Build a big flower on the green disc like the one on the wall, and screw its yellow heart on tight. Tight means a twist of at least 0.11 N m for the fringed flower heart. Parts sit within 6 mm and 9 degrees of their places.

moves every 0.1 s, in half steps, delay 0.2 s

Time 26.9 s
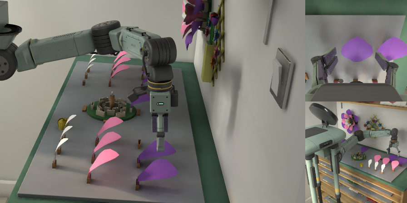C522 R519648543509600500501500400102e474602623

R500540498
R500526496500500502493
R498512496
hold
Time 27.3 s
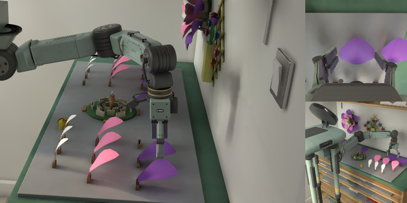C522 R519653543508600500501500400099e475605623

R500498500500500500497
hold
R500496500500500500490
R500496500
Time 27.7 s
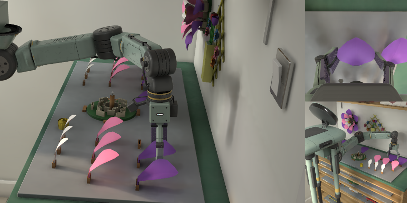C522 R519655543508600500501500400093e475606623

R500496500500500500505
hold
R500500500500500500505
hold
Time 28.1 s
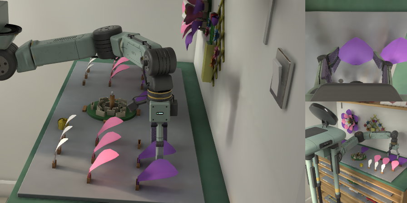C522 R519654543508600500501500400089e475606623

hold
hold
hold
R500498500
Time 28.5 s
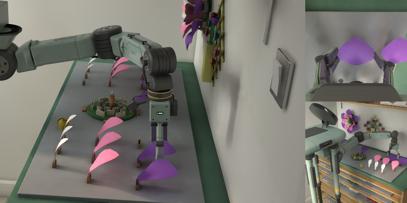C522 R519654543508600500501500400094e475606623

R500496500
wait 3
R500500500500500500505
hold
hold
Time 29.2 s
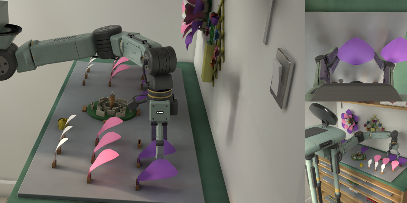C522 R519653543508600500501500400094e475606623

hold
R500504500
R500510500
R500510500500500500494
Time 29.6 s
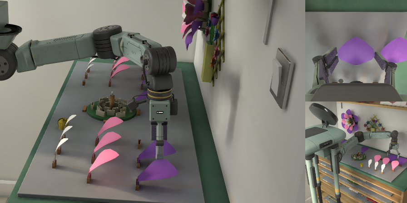C522 R519653543508600500501500400099e475606623

hold
R500498500
hold
R500496500
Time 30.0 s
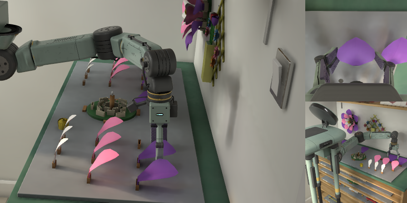C522 R519655543508600500501500400094e475607623

R500496500
R500496500
hold
hold
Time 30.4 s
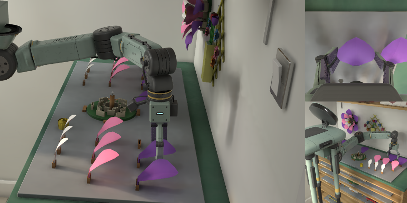C522 R519654543508600500501500400093e475606623

hold
R500498500
R500496500
hold
hold
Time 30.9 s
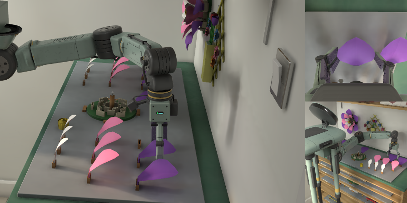C522 R519654543508600500501500400093e475606623

hold
R500486500e496486500
R500470500
R500454500
R498450502
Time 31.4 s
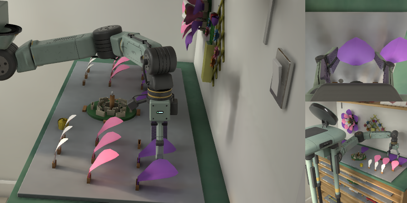C522 R519651543508600500501500400093e475604623

R496462512500506498500
R489478526500514498500
R481494554500524498500e497492566
R470500575500536498500e494496596
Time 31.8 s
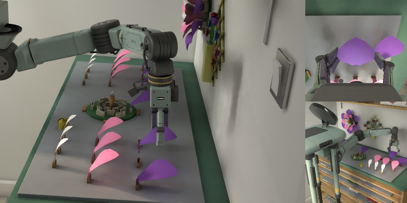C522 R518643544509600500498500400093e474600625

R462500599500548498500e488502618
R456500611498554500500e477510632
R454504617498556500500e467518633
R452504619500558498500
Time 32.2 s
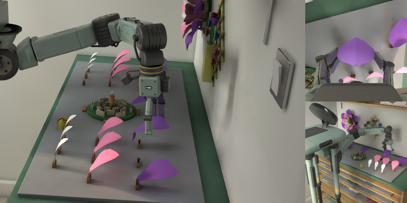C522 R511642562510599497470500405093e471601649

R452506619500558498500
R452510617500556500500e448542613
R458512605500552500500e446540597
R464512589500544500500e450538577
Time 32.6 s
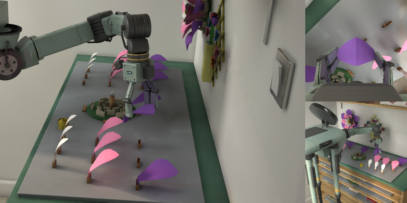C522 R503643583511599492438501422093e464606669

R473508563500532502500e461528555
R483506540500520502500
R494502518
R498502506
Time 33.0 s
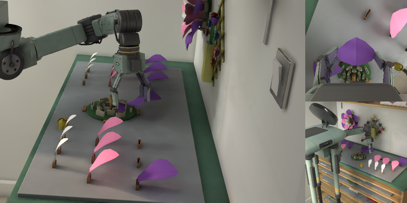C522 R494645603508599488415500447093e452614688

hold
hold
R502502500502500502500e500490498
R502506500504502502500e500480494
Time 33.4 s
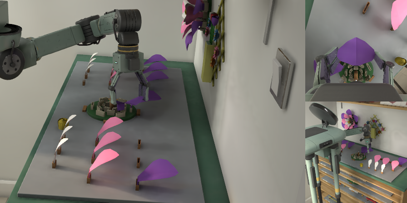C522 R494646604507599488414500449093e452614689

R502510498e496478498
R500514500e494484500
R500518502e494496504
R500522500e498506504
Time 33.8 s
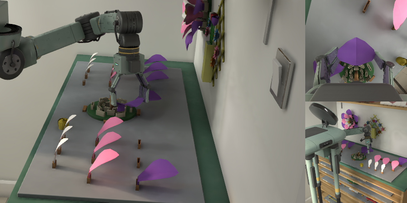C522 R494648604506599490414500449093e451611688

R500520498
R500514500
hold
hold
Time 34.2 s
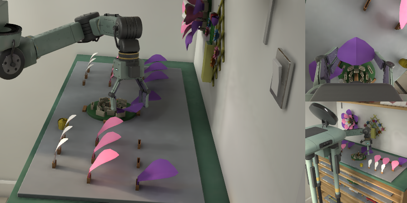C522 R494652604506599490414500449093e451612689

hold
R500500500500500500509
hold
hold
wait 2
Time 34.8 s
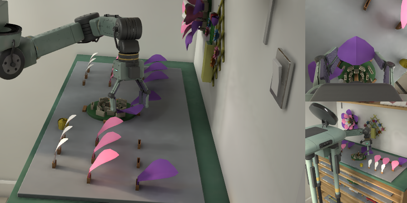C522 R494652604506599490414500449098e451612689

hold
R500494500
R500482500
R502466492500498500500
R504454482500494500500
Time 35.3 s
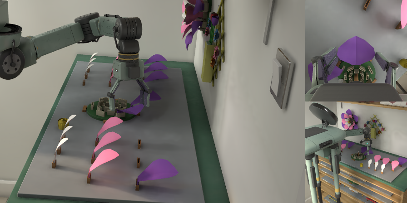C522 R494651604506599490414500449102e451612689

R511456462502486502500
R517472436502478502500e535460443
R526490411500470500500e544460425
R530498391500464500500e552464405
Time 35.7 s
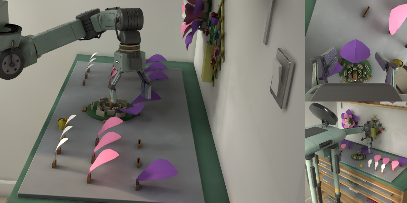C522 R496642599506599491418500443102e456605681

R532500381500460500500e552468391
R535500375500458500500e548474381
R536502377500458500500e540480379
R536504377500458498500e533486375
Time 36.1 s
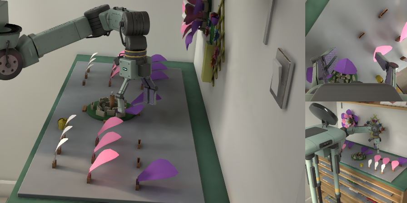C522 R501642579507599493433500426102e464599665

R534506377500458498500e525494372
R535510377500458500500e517502368
R534514379498460500500e509510366
R534520381498460498500e499516364
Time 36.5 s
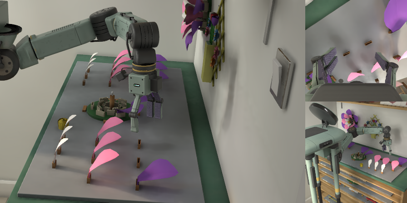C522 R509642552508600497459500409102e471596638

R532520387500462498500e489524360
R528518401500466498500e479524372
R522514424498474498500e478520396
R517510452498484498500
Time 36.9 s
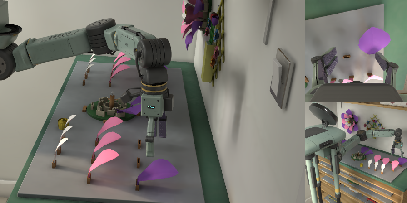C522 R516645527508600499487500401102e471599608

R511506474498490498500
hold
hold
hold
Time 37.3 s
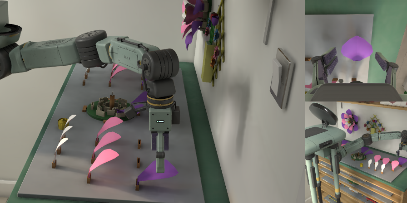C522 R519647515508600500501500400102e467603591

hold
R502520500
R504538500502500502500
R502540500
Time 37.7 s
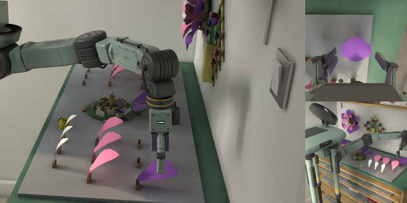C522 R519647515509600500501499400102e467603591

R500528498500502500491
hold
R500500500500500500500
R500496500
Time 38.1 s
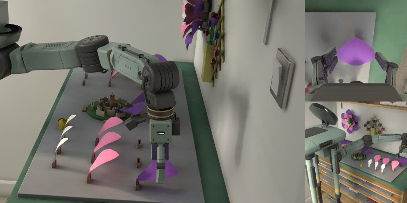C522 R520655515508600500501500400100e468607592

R500496500
R500496500
R500496500
hold
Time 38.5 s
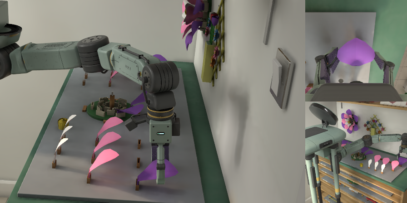C522 R520654515508600500501500400094e468606591

hold
hold
R500486500
R500470500
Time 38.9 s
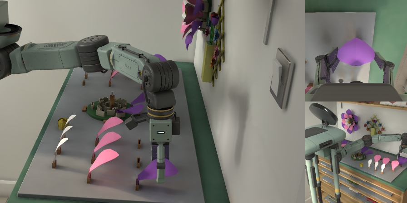C522 R520654515508600500501500400094e468606591

R498444500
R498426502e478464480
R494410512500508500500e478454494
R483404526500518500500
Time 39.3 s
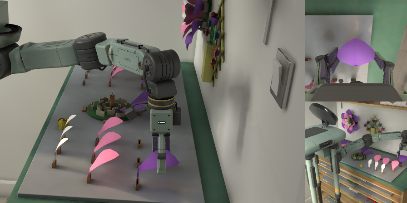C522 R519643515508600500501500400093e465602588

R469410553500536500500
R456428577500552498500
R444450601500566498500e523458654
R434474611500574500500e515472662
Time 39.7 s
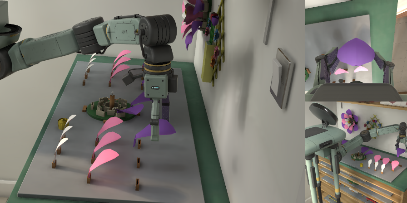C522 R513625525509600498476500403094e466591602

R428494617500578500500e509494660
R423504622500582502500e501512658
R425518625500584502500e495532650
R426530623500584502500e491552640
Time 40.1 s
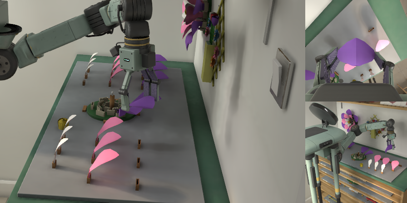C522 R500622546509599493434501425094e468588628

R425546627500584502500e485570638
R426556623500582502500e469566631
R426562623500582504500e451556629
R426562621500582504500e433544625
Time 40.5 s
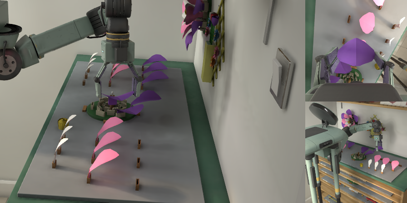C522 R483630576504599488401502484094e464601666

R432558611500574504500e426536613
R440550595500564504500e430532591
R459536567500546504500e451530559
R475522540500530502500
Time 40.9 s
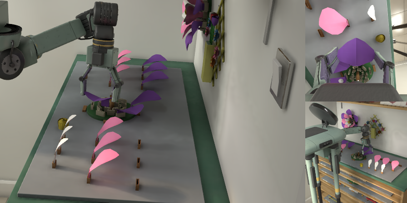C522 R470641597497599487405501532094e453607685

R488512520
R496504506500504502500
hold
hold
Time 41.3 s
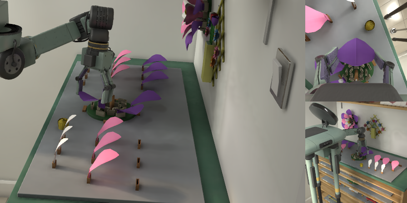C522 R465645604494599488413500549093e446613694

hold
R496506498502500500500
R496510494502502498500
R496512496
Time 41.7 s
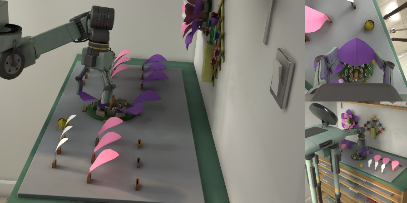C522 R465645604493599488413500549094e446613694

R498514498
R500518500
R500522500
R500520500
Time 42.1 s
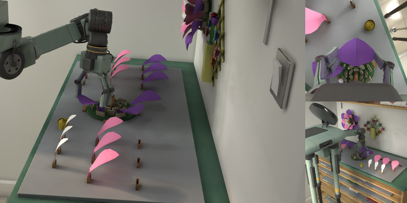C522 R465649604494599489413500550094e446614694

R500514500
hold
hold
hold
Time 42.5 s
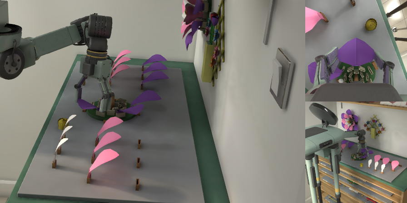C522 R465652604494599489413500550094e446616694

R500500500500500500509
hold
hold
hold
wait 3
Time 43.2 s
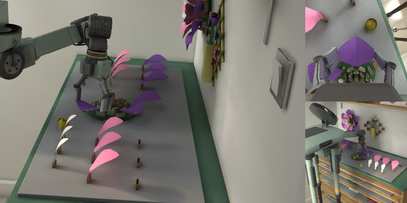C522 R465652604494599489413500550101e446616694

hold
R500492500
R500480500
R506470508500494500500e492478502
R514464522500484500500e476464510
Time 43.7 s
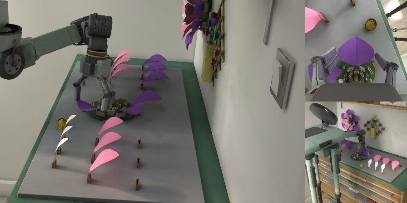C522 R465650604494599489413500550103e447616694

R529470547500468500500e445450529
R547484573502448500500e427456541
R558496593502434500500e425478542
R564500603502426500500e429490539
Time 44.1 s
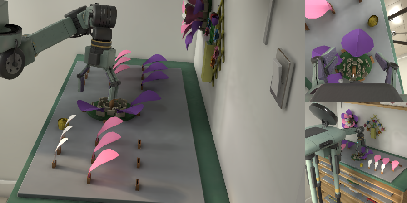C522 R471644613496599488404500528103e437607700

R566500607502424500500e437492531
R568500609502424500500e446490523
R570502609504424498500e456486515
R568502607504424500500e468486509
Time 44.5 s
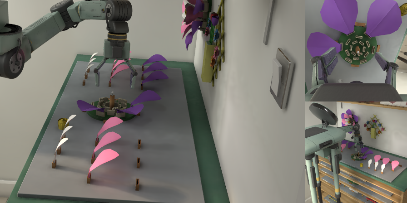C522 R484644635502599489403499474103e423605706

R568502609504422500500e476486506
R568504609502424500500e486488502
R568506609502424500500e500500500
R568508609504424500500
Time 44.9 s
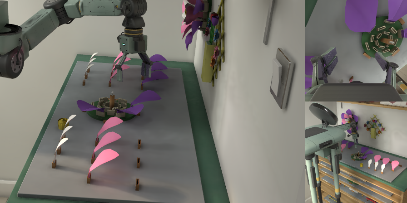C522 R498645658507600493432499427103e418603708

R566512603504426500500
R562510599502430500500e522494488
R554506585502440500500e524492486
R539504559502458500500
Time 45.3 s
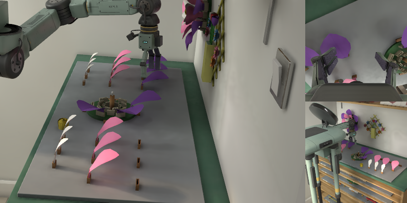C522 R511646678508600497474499404103e421603707

R521502528502476498500
R510502510
hold
hold
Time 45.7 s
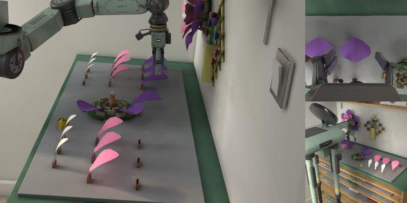C522 R518647690508600500501500400103e425602705

hold
hold
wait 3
R496500498500500502500
R494504498
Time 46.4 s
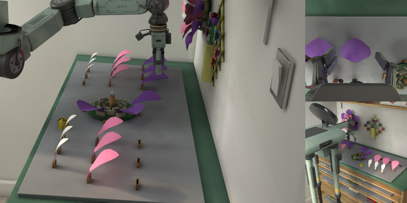C522 R518647689509600500501500400103e425602705

R494520500
R498538502500498502497
R500540502
R500528504500500500491
